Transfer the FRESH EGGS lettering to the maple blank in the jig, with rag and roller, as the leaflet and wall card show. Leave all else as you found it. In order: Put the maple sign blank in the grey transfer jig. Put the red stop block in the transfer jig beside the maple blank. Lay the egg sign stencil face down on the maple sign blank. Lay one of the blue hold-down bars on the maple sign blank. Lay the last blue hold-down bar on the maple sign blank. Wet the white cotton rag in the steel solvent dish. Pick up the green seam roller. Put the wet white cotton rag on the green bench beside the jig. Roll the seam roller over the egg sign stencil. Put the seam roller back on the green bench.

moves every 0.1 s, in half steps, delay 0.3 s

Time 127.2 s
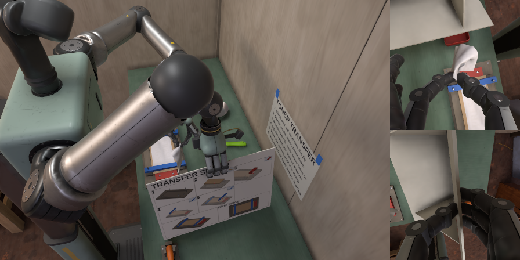C547 R515683376507596474526473407000t500497644i523512646m500512646r477512645e496567337 L484711427497589455400498504000t500511646i523423645m500494648r477415642e441629517

R503498495504532499500 L531508610525480458500t500477488i500499500m500535478
R506498492506540498500 L531510610523478456500t500475485m500538473r500501501
R505500490506544498500 L531510607523478456500t500472484m500542469
R503500492506542498500t500525483 L526508599522482461500t500470481m500545464
R502498493506542498500 L521506580518486469500t500469480m500546462r500501500
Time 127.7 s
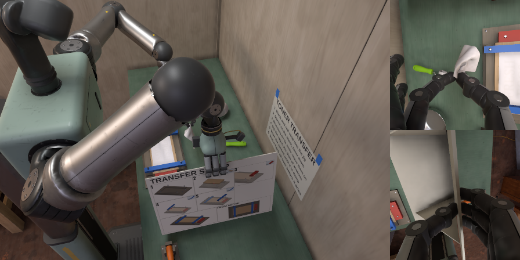C547 R515683376504597475512474404000t500497644i523511646m500512646r477512645e497568334 L493713457538590476407536490000t500510646i523423645m500494648r477422645e414628524

R502498493506542498500 L514504554513490478500
R503500492506542498500 L508502525505494488500
R503500492506542498500e508510475 Lt500472483i500501500m500543467
R503498492506544498500e508510475 Lt500477488i500503501m500537476r500503501
R501498492506544498500e509512471 L497496497502500499500t500483491i500504502m500529483r500504502
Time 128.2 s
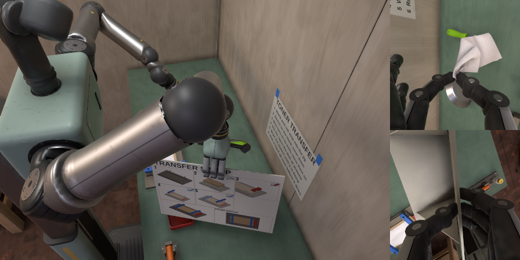C547 R516684374497598480472480406000t500497644i523512646m500512646r477512645e501572327 L501716482565576499425565486000t500510645i523422645m500494648r477423645e396628524

R501498492507542496500 Lt500484492i500502501m500527485r500502501
R503500492507542496500 L497498497i500499500r500499500
R508500494506542498500
R510502494506542498500 Lr500498499
R523506496506544495500
